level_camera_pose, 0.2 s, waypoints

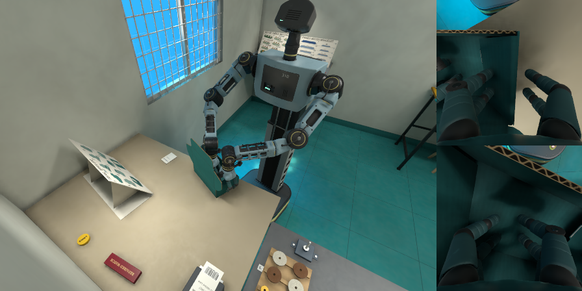R -40 894 768, -1 100 0, 84 1 -54, 27, tips 19 -22 130, 19 20 130, -19 22 130, -19 -22 131. L 45 856 652, -1 100 1, 58 2 -82, 49, tips 18 33 131, 19 -33 131, -19 -34 131, -19 32 131. Base. Camera 1711, 0 67 75, 100 0 0
R490724442499600500584501446027t500500500i500500500m500500500r500500500 L511714413499600501558502418049t500500500i500500500m500500500r500500500 B500500500

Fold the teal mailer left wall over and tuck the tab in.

R490725442499600500584501446030t500499501i500503501m500501500 L511716412500600500558500419036t500494500i500509499m500510499r500491499 B501500500
